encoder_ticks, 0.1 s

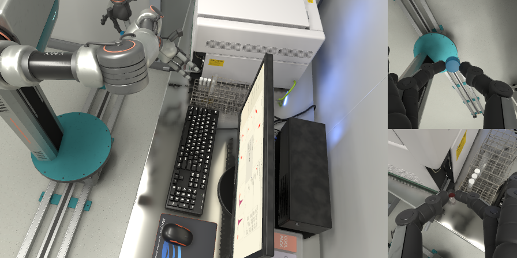R joints 105 11 -114 107 -135 57 4, 577 52 964, 68 32 -67, 42 -91 0, 6, tips 0 -13 145, 23 84 143, 0 10 146, -23 84 143. L joints 73 44 -76 134 -97 100 48, 328 172 952, -1 0 -100, 77 -63 -1, 18, tips 0 19 145, 23 -88 140, 0 -17 147, -23 -88 140. Torso joints 692. Base. Camera 542 -752 1811, 8 50 -86, 99 2 11
3244,2175,756,3267,509,2697,2091,6,0,-13,145,23,84,143,0,10,146,-23,84,143,2877,2551,1184,3569,943,3186,2595,18,0,19,145,23,-88,140,0,-17,147,-23,-88,140,692,0,0,2048

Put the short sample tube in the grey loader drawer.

3248,2158,766,3297,508,2711,2099,0,0,-5,141,23,90,139,0,-3,140,-23,90,139,2876,2551,1184,3569,942,3185,2595,2,0,14,144,23,-88,140,0,-10,144,-23,-88,140,693,0,0,2048
